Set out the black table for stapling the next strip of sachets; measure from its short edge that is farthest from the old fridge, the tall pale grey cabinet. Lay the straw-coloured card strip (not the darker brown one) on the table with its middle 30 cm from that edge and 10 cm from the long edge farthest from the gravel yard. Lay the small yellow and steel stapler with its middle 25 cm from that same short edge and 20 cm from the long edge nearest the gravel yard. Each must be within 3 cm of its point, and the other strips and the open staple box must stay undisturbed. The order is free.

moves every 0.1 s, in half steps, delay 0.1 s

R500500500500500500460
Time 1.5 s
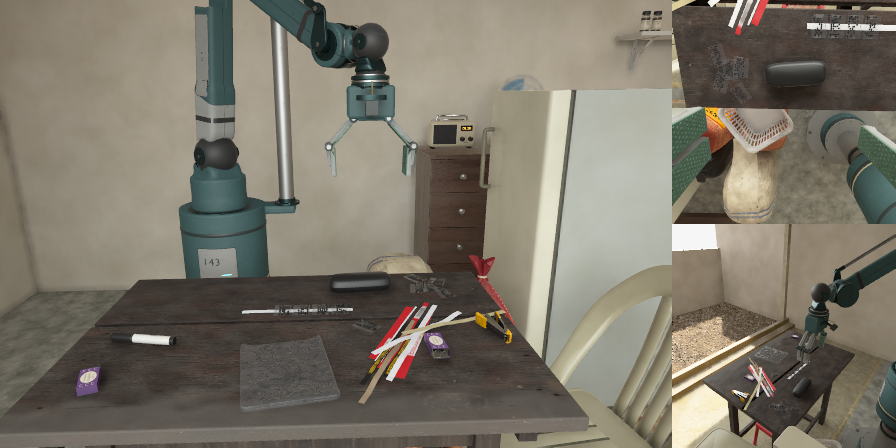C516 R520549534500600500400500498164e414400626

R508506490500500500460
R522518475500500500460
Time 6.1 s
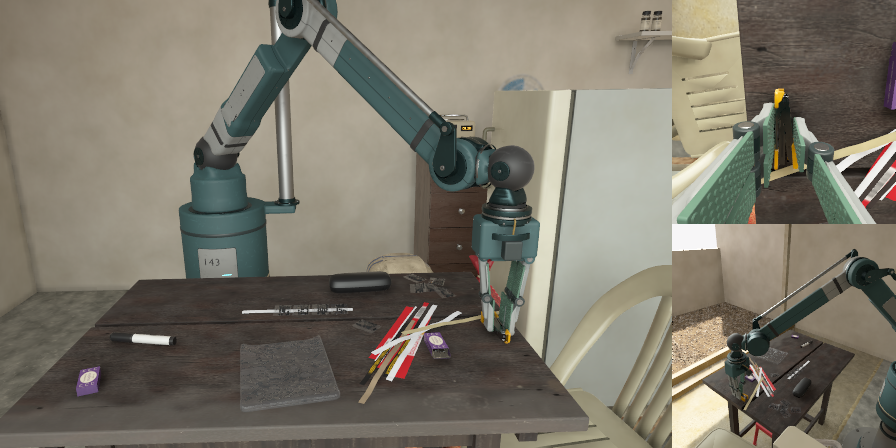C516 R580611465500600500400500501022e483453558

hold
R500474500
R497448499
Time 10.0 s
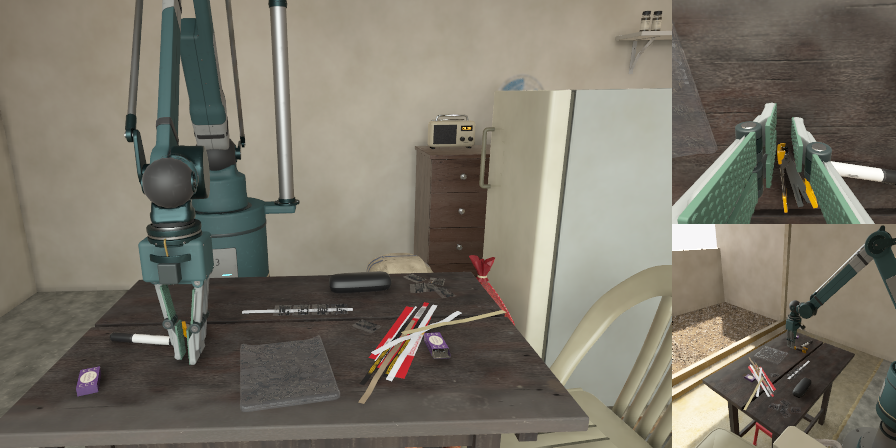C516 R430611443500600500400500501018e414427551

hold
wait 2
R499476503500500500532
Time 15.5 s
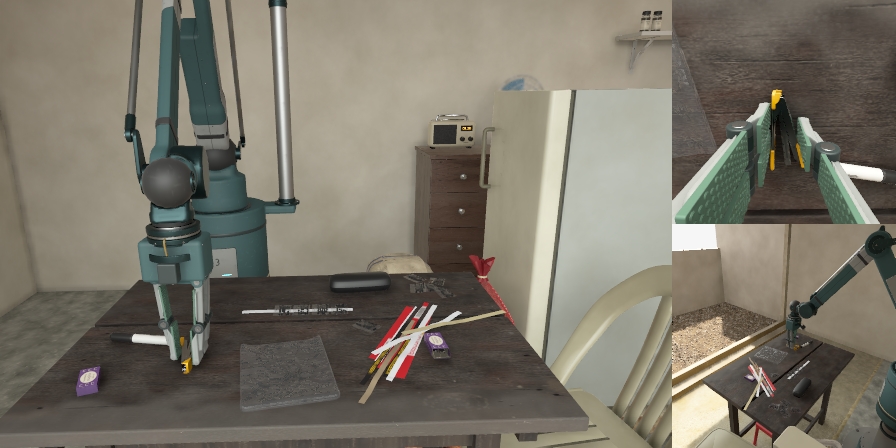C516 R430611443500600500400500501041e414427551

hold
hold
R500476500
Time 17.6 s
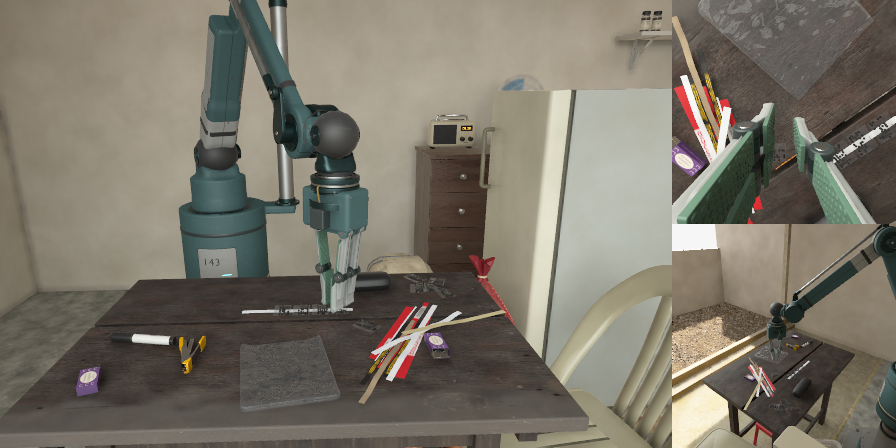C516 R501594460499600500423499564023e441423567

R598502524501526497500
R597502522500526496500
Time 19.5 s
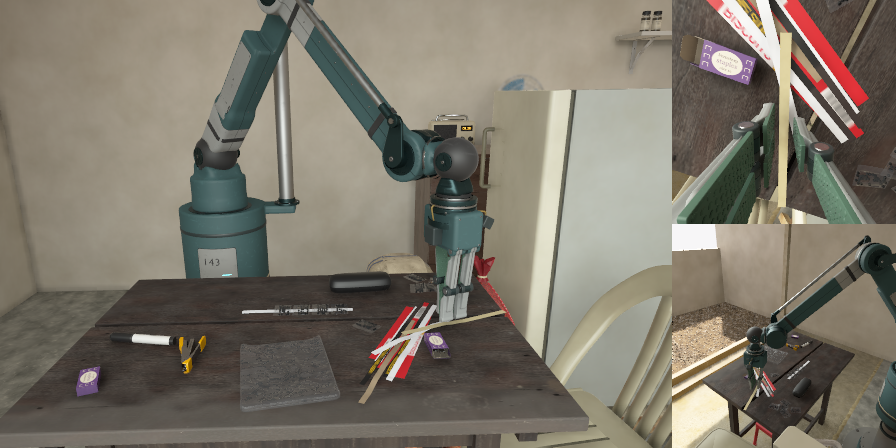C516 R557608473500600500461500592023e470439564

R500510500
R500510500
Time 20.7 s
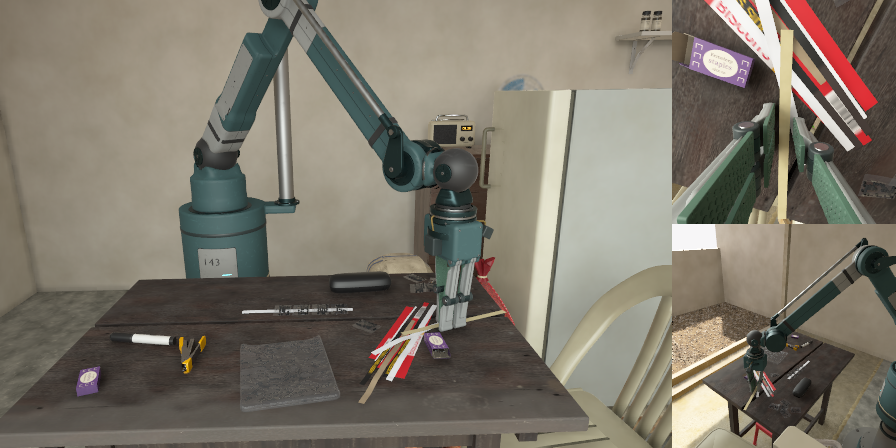C516 R557612473500600501461499592023e472441562

hold
hold
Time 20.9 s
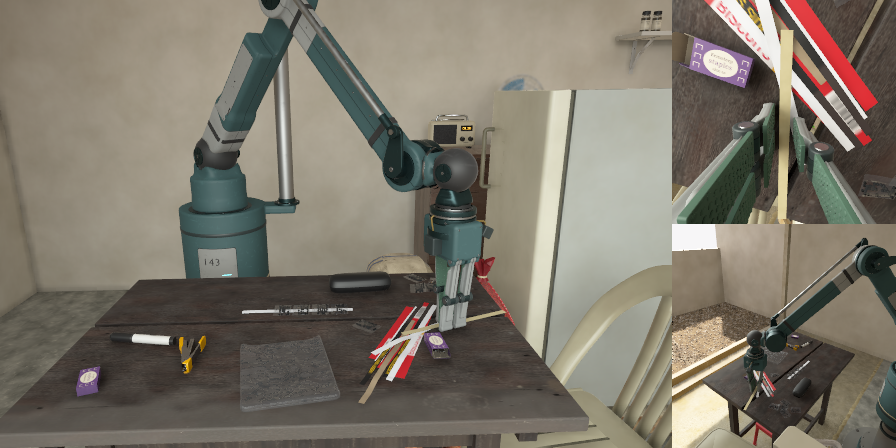C516 R557612473500600500461500592023e472441562

hold
R502500499500500500491
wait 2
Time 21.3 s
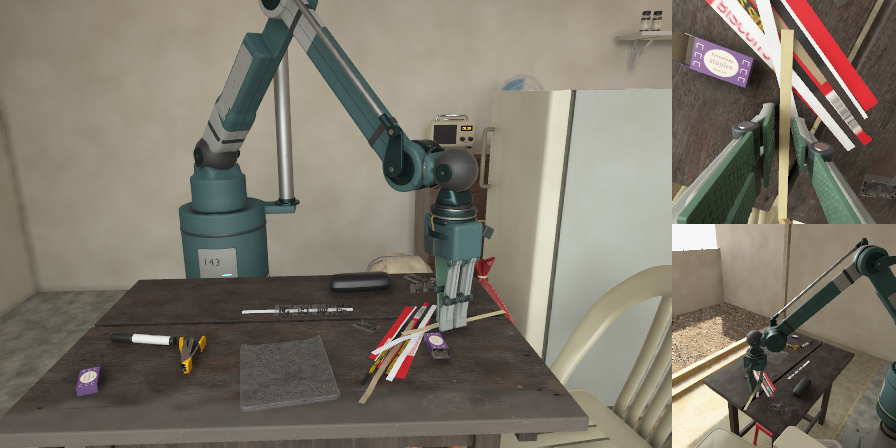C516 R557612473500600501461500592023e472441562

hold
hold
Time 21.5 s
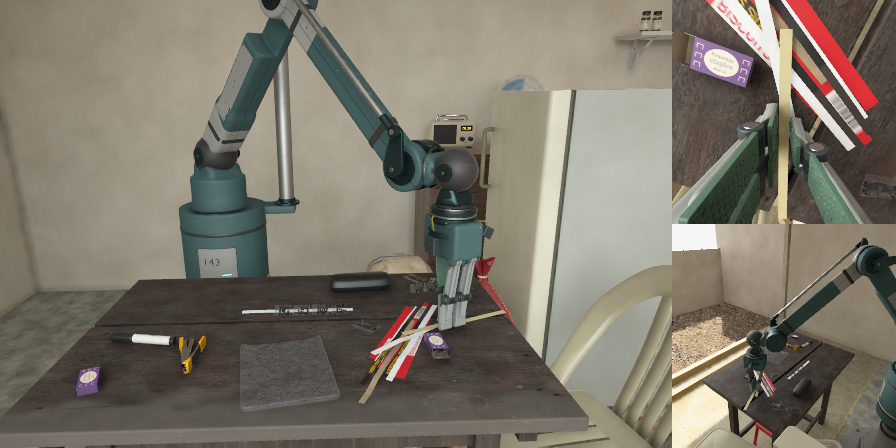C516 R557612473500600501461500592015e472441562

hold
R500484500
R500464500
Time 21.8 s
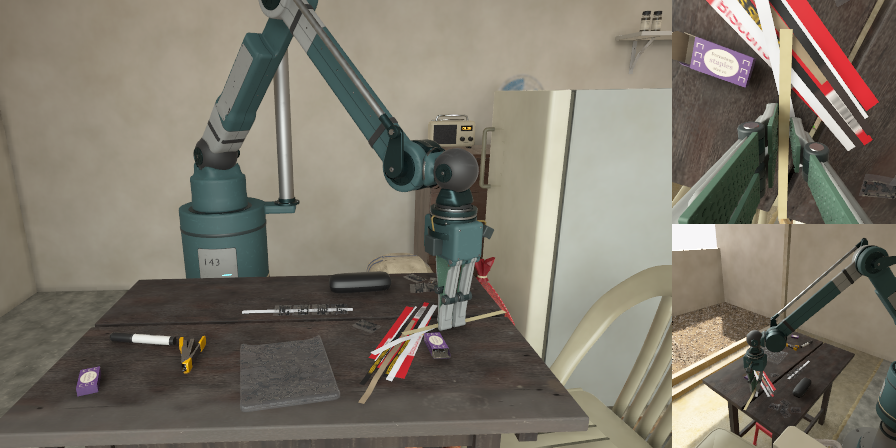C516 R557612473500600501461500592015e472441562

R498442501
R498426501
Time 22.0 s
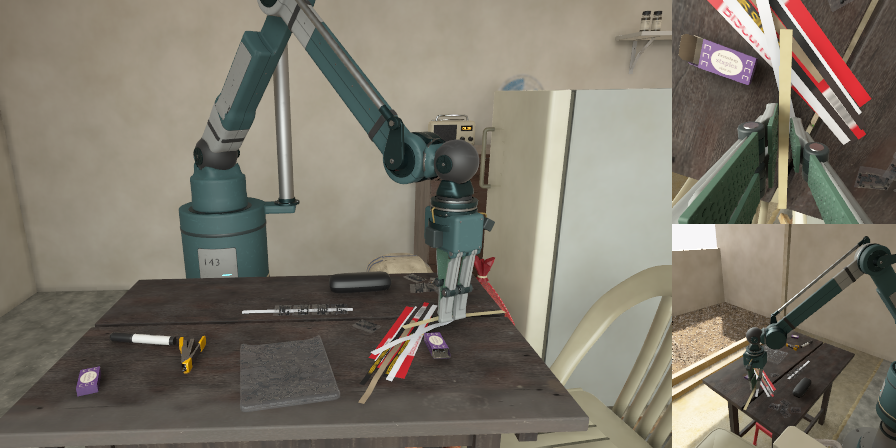C516 R557607473500600501461499592015e471439564

R487412506
R471414511
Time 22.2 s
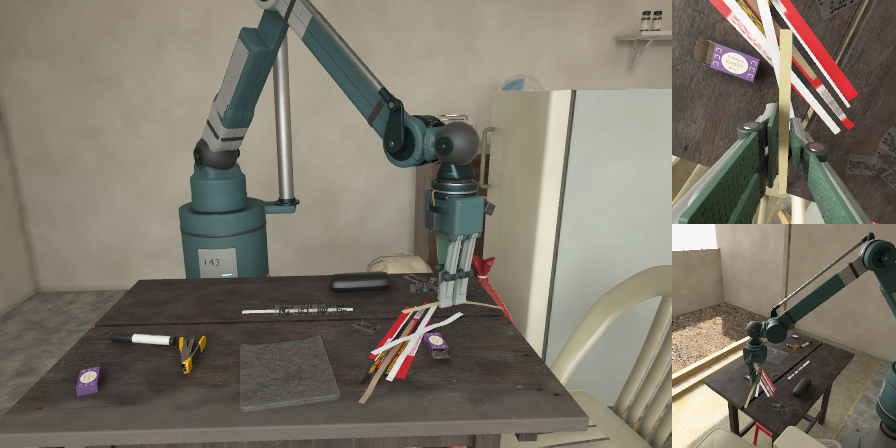C516 R556598473500600501461499592015e468436567

R441436523500504500500
R418466531500508500500
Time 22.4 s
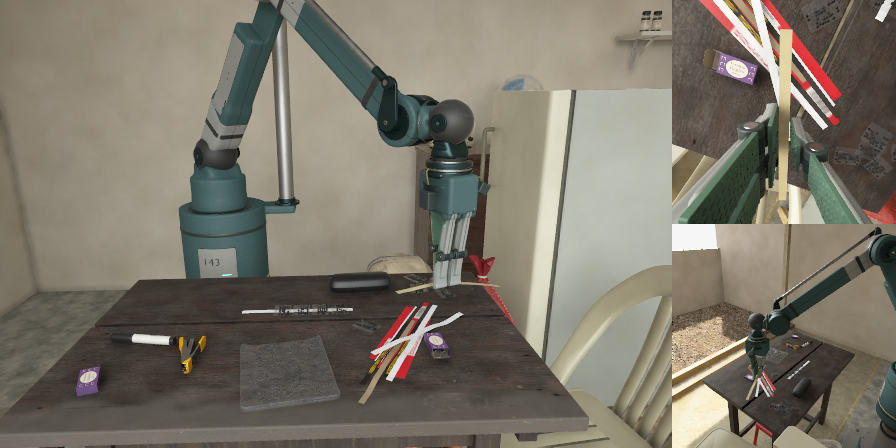C516 R552588475500600501462499592015e463430571

R406486535500510500500
R403498537500510500500
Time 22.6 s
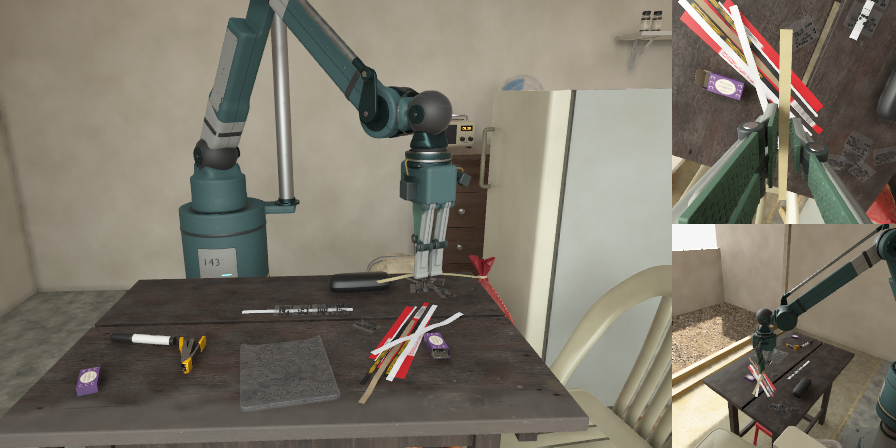C516 R542586479501600500465500594014e456424576

R401502538501508502500
R401502538502508503500
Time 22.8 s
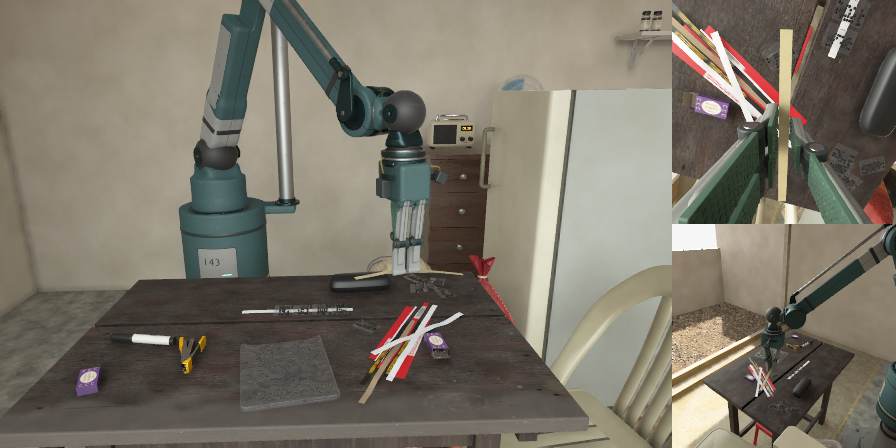C516 R531586483502600500468501595014e450420580

R403502537502508503500
R401502538502508503500
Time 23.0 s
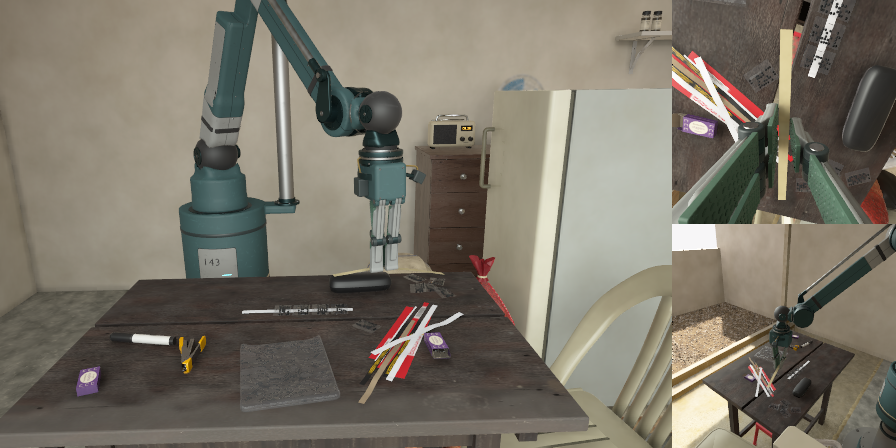C516 R520586487502600500471501596014e444416584

R401502538500510504500
R401502538500510504500
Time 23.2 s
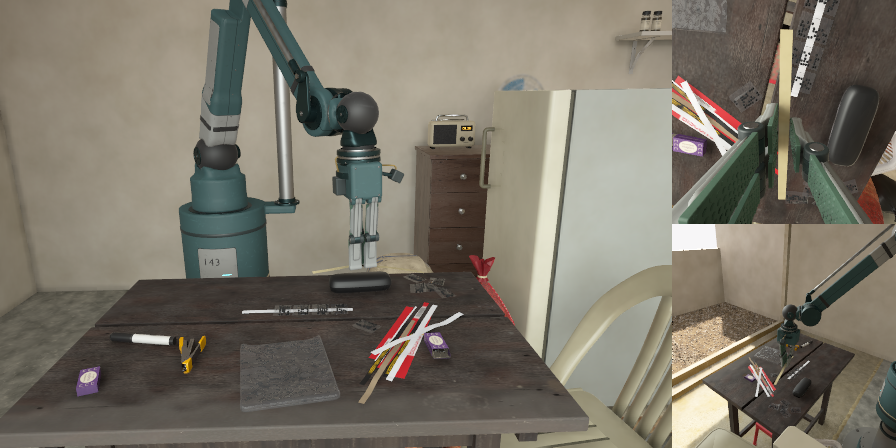C516 R509586492502600499475501597014e438413588

R403502537502508503500
R402504536502508503500
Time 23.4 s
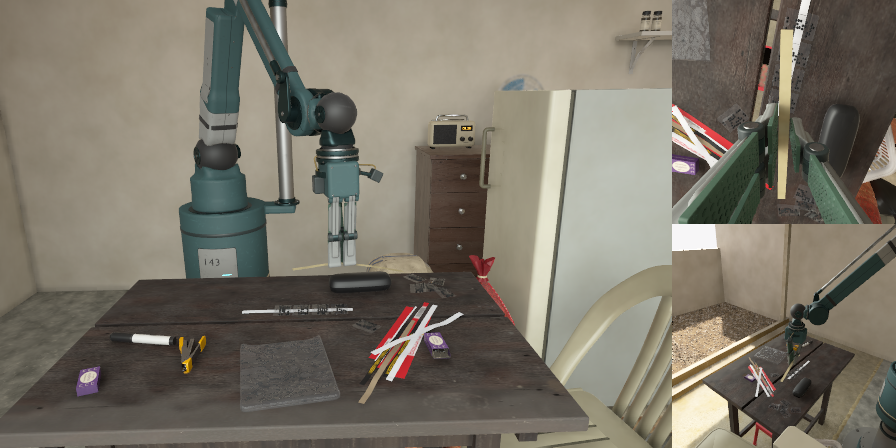C516 R499586496502600499478501598014e433410592

R403502537502508503500
R401502538502508503500
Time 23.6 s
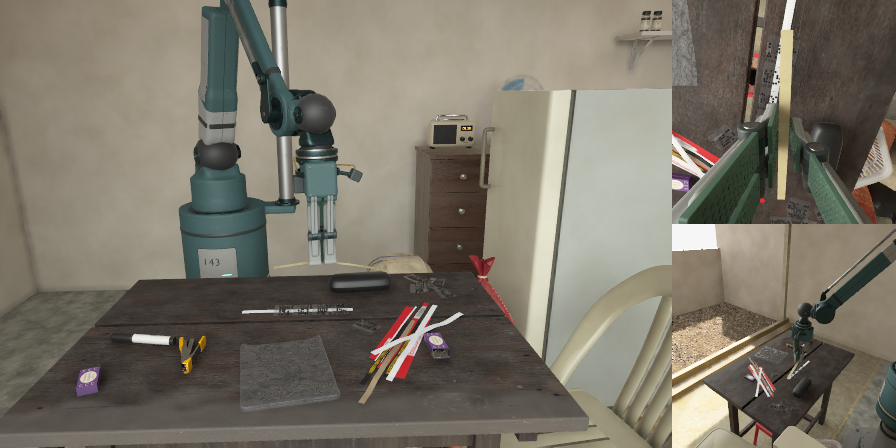C516 R488586500502600499481501598014e427407596

R401502538500510504500
R401504538501510506500
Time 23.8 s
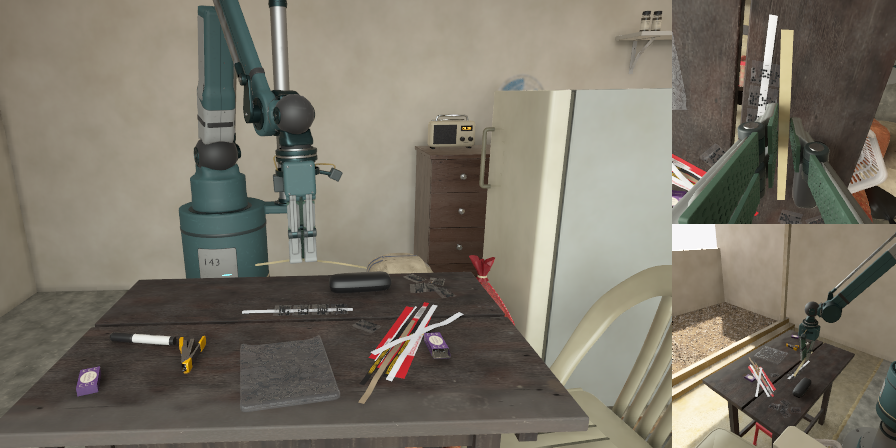C516 R477586504502600500485501599014e422405601

R401504538503508505500
R402502536502508503500
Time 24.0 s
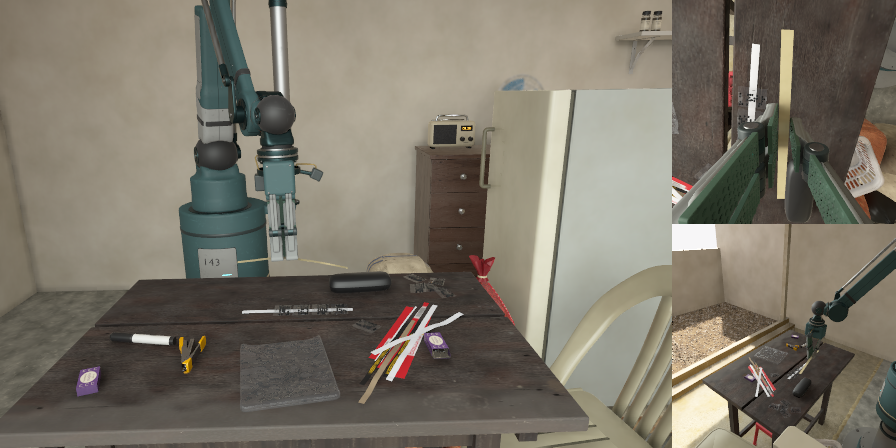C516 R466587509502600500488500599014e417403605

R401502538500510504500
R403508537500510504500
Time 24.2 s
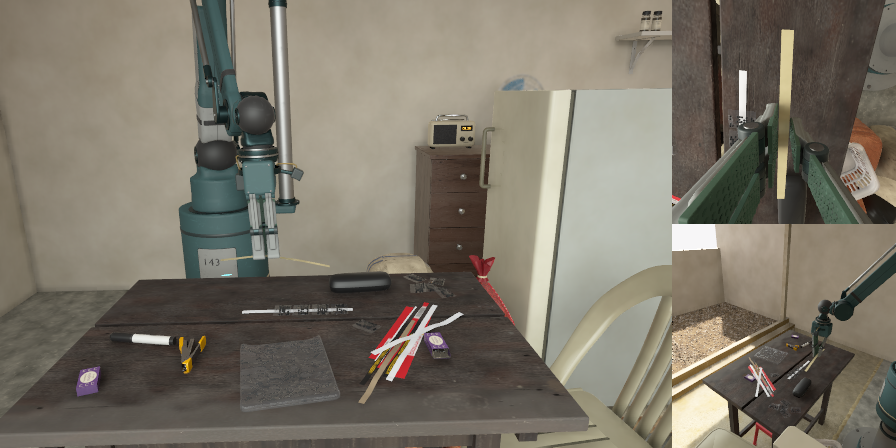C516 R455587513502600500491500600014e413402610

R408524534500508504500
R419544532501506506500
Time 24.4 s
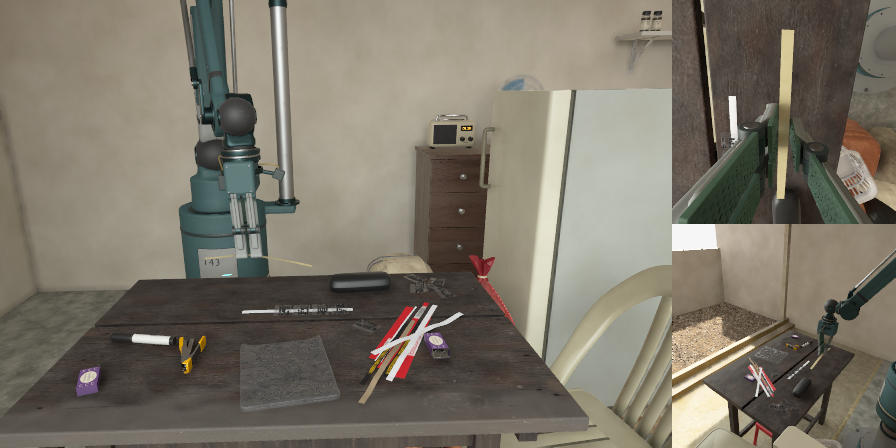C516 R445588517503600500495500600014e409401615

R447568521501504506500
R476584508
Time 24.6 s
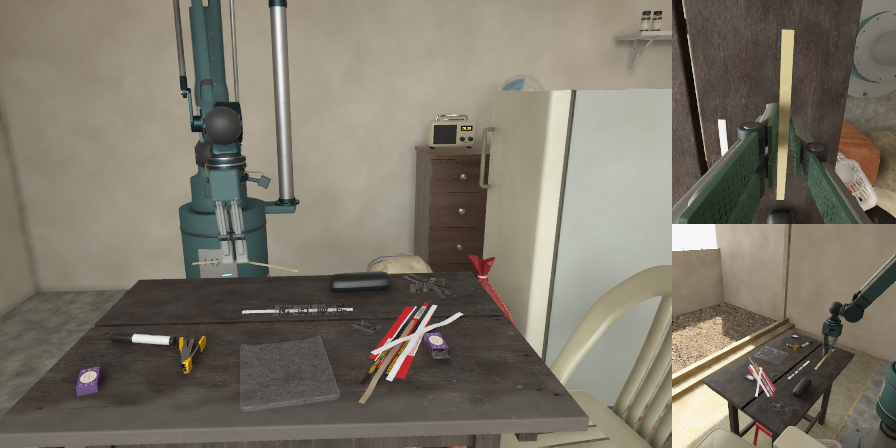C516 R436594520502600500497500600014e408401614

R493574500
R498554501
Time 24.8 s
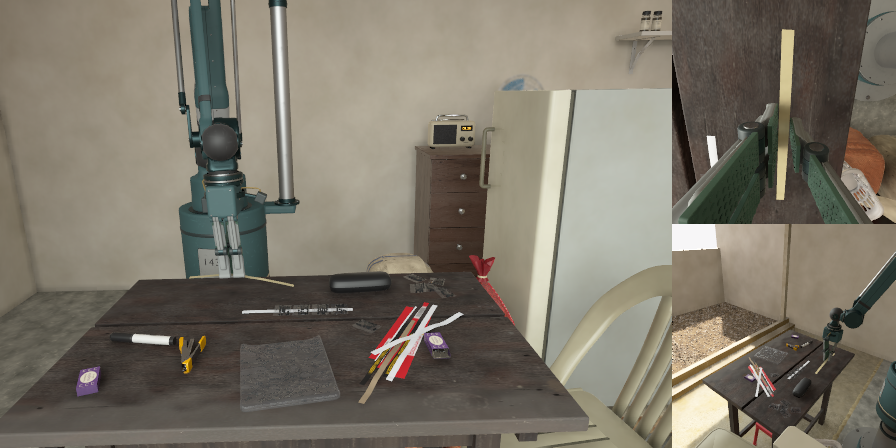C516 R435604521502600499498501600015e410403603

R501538502
R500528500
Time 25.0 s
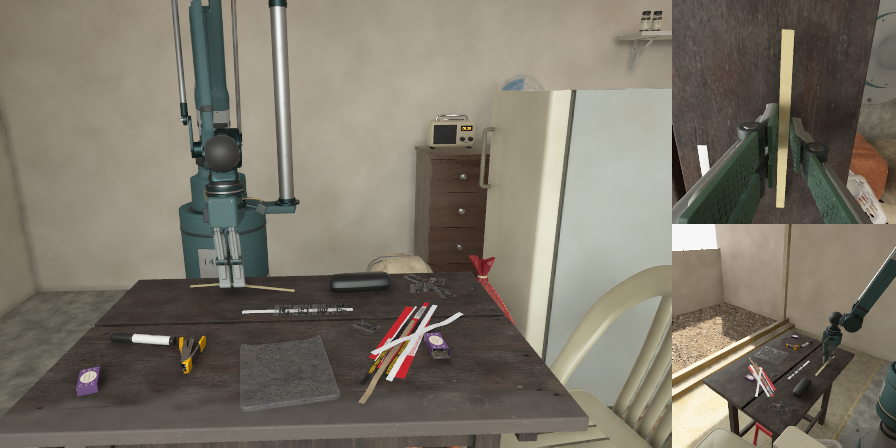C516 R435609521501600499497501600014e413406595

R500514500
hold
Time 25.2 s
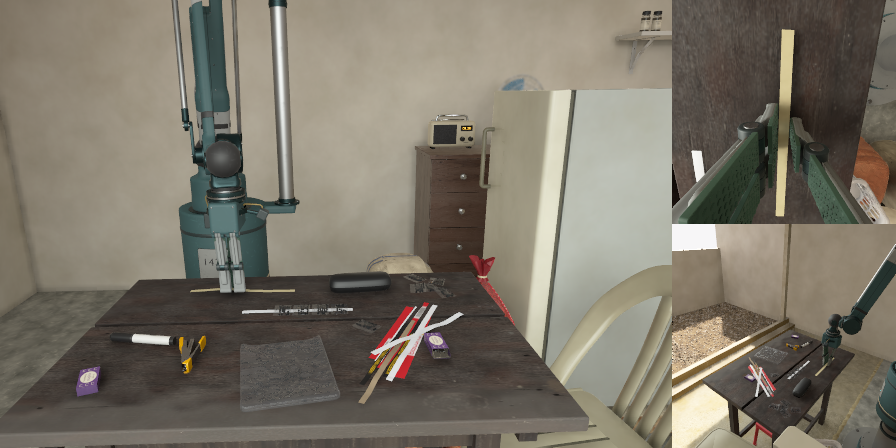C516 R435612521500600500497500600014e415407590

hold
hold
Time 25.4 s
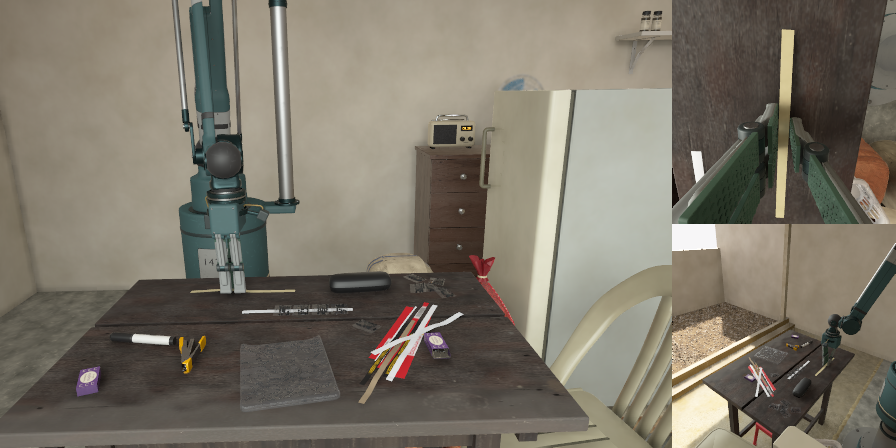C516 R435612521500600500497500600014e415408589

R500500500500500500515
hold
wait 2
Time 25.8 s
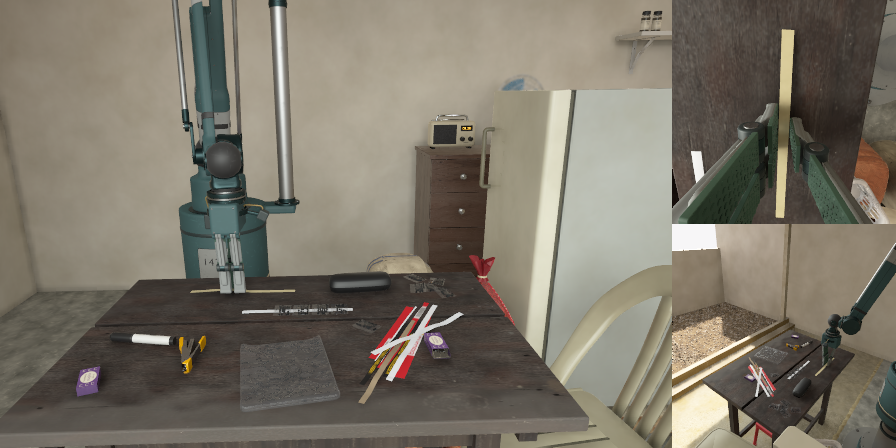C516 R435612521500600500497500600015e415408589

hold
hold
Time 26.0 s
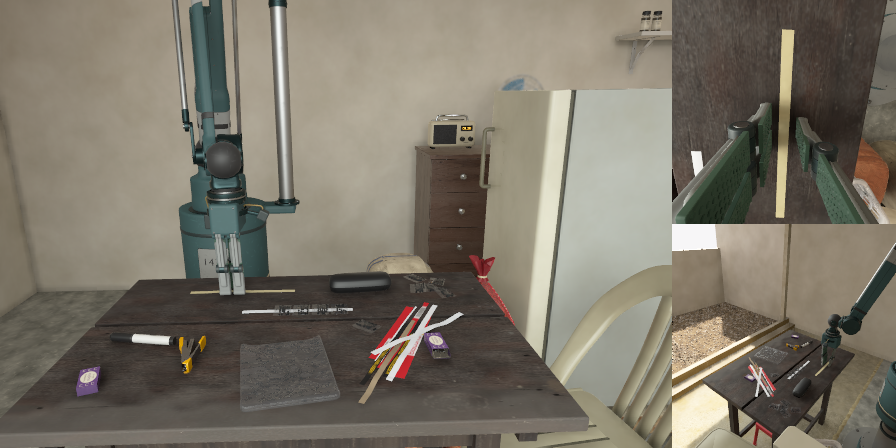C516 R435612521500600500497500600030e415408589

R500498500500500500540
R500482500500500500540
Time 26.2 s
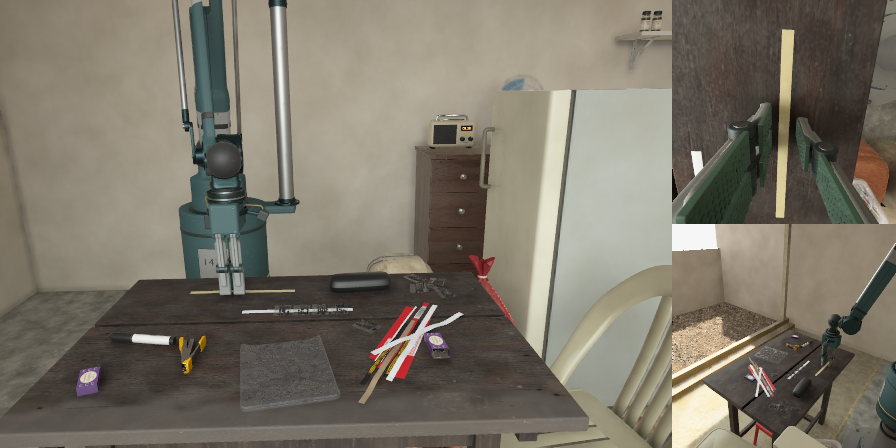C516 R435612521500600500497500600034e415408589

R500462500500500500540
R498440501500500500540
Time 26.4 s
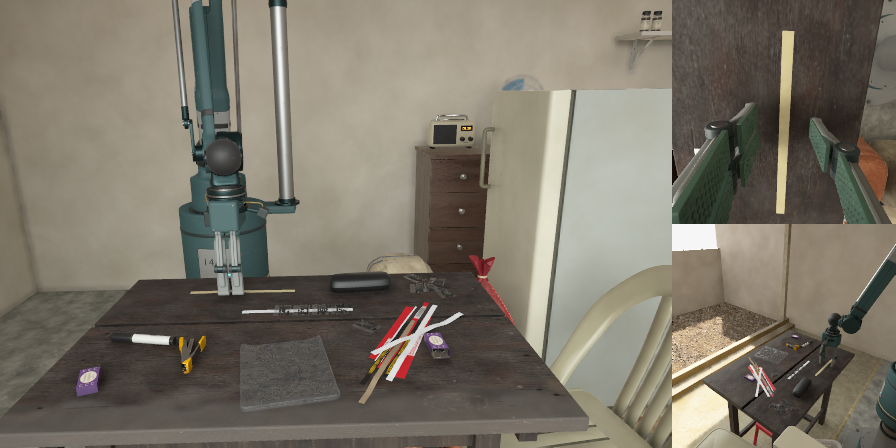C516 R435609521500600500497500600069e414407592

R500426500500500500540
R500420500497500499540
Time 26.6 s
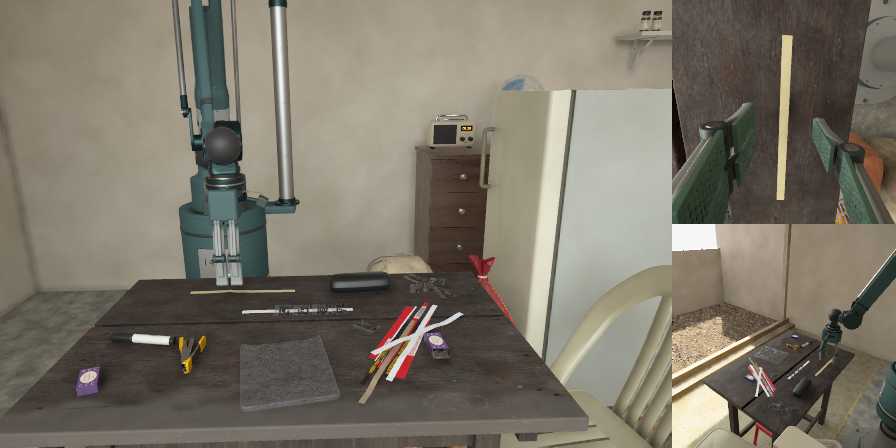C516 R435601521500600501497499600070e412404600

R501418497497500499540
R500422500499500498540
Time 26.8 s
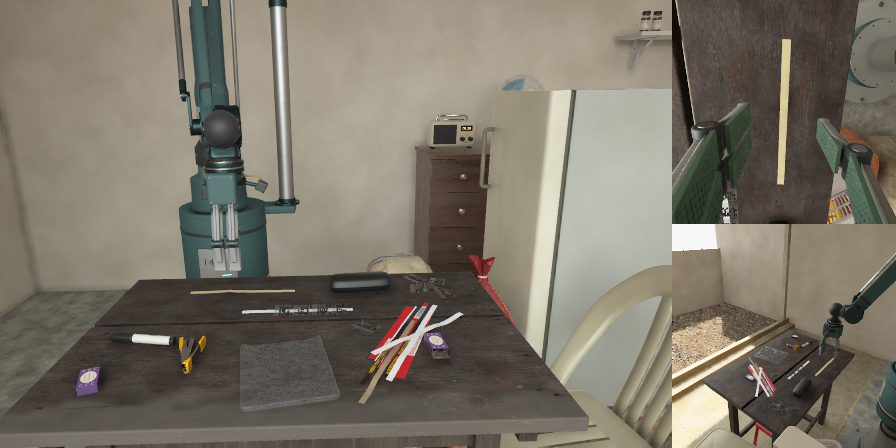C516 R435592521500600501497499600090e408401612

R500432500499500498540
R500450500497500499540
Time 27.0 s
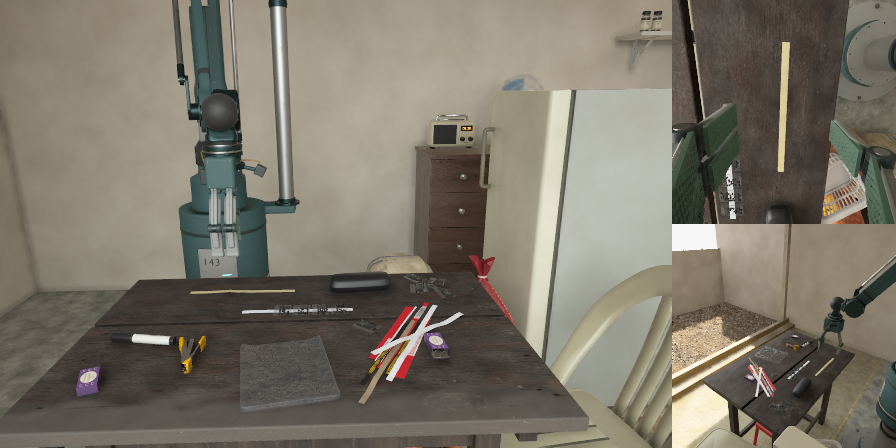C516 R435583521500600501497499600112e405400622

R500466500498500501540
R500484500500500500524
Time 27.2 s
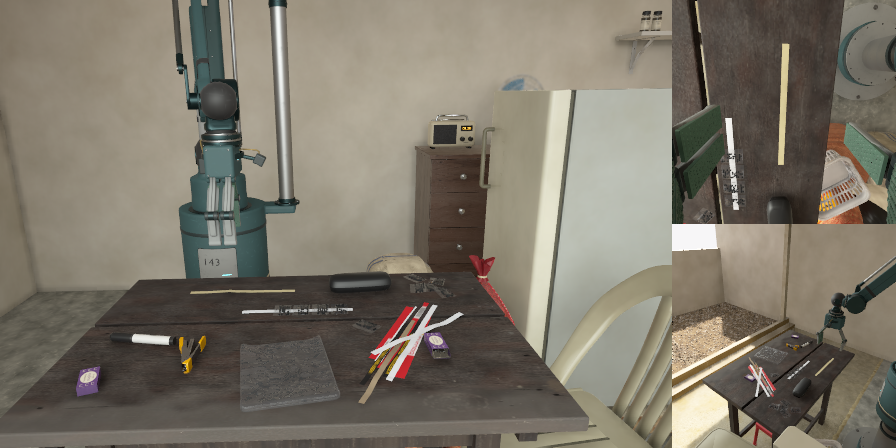C516 R435578521500600500497500600151e403399629

hold
R501500497
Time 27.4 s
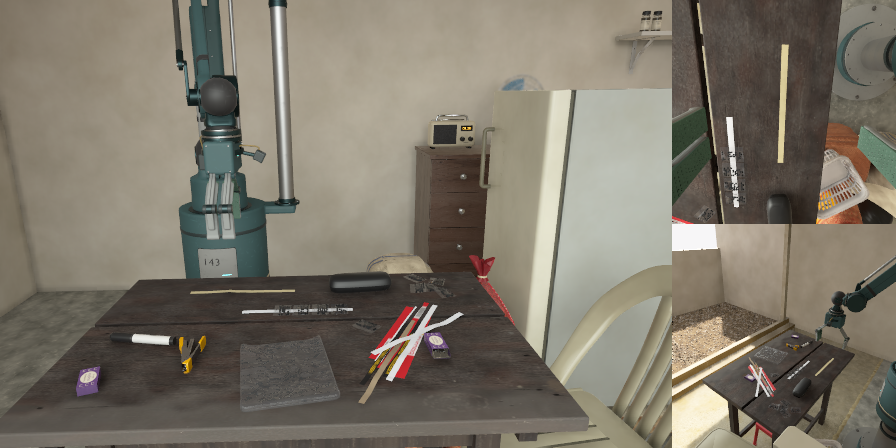C516 R435577521500600501497499600164e403399632

hold
hold
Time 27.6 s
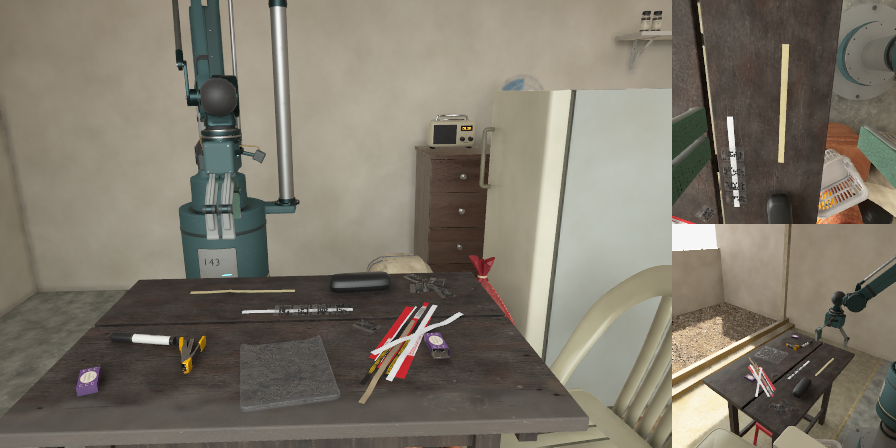C516 R435577521500600501497499600164e403399632

hold
hold
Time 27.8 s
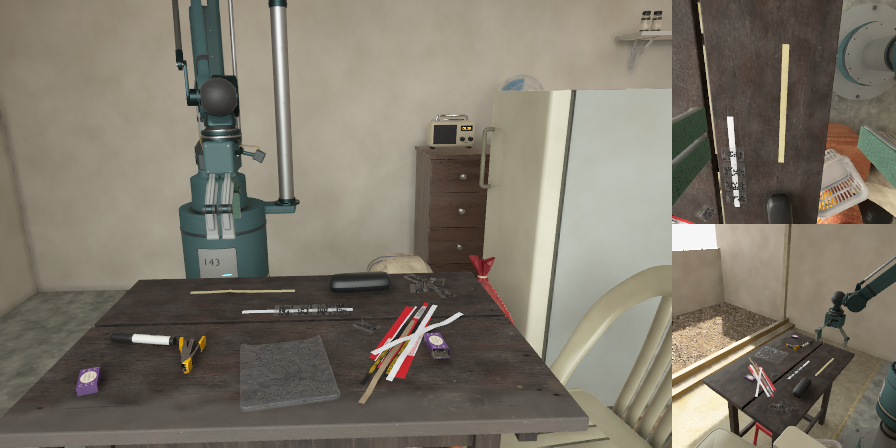C516 R435577521500600501497499600164e403399632

hold
hold
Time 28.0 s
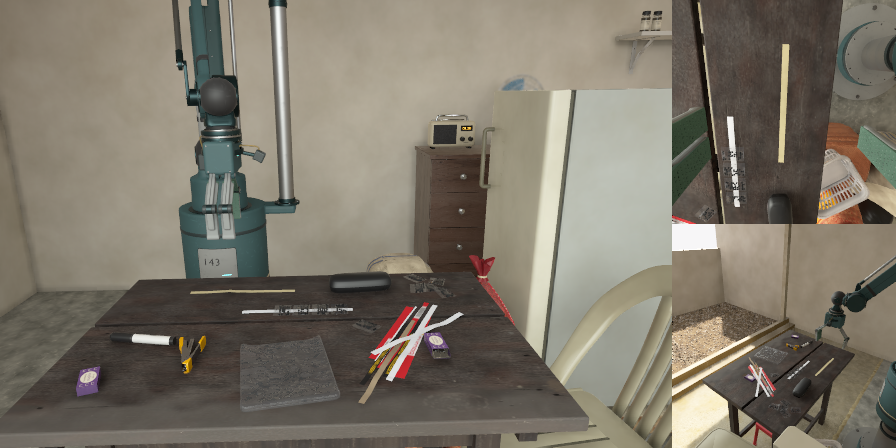C516 R435577521500600501497499600164e403399632

hold
hold
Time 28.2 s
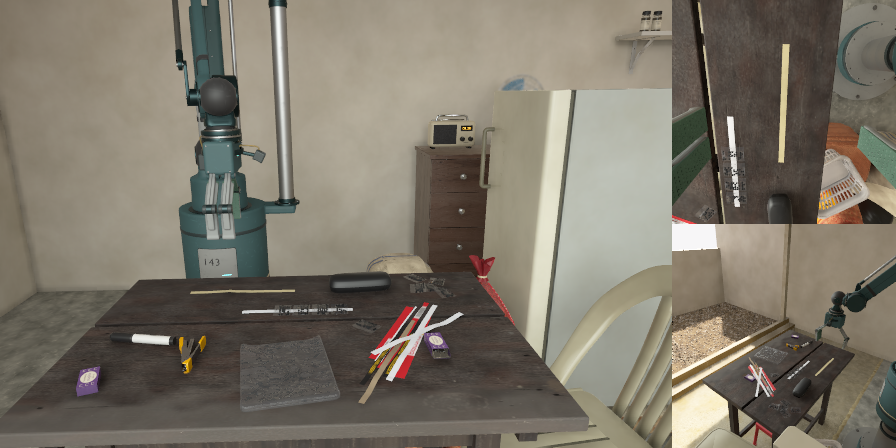C516 R435577521500600501497499600164e403399632

done
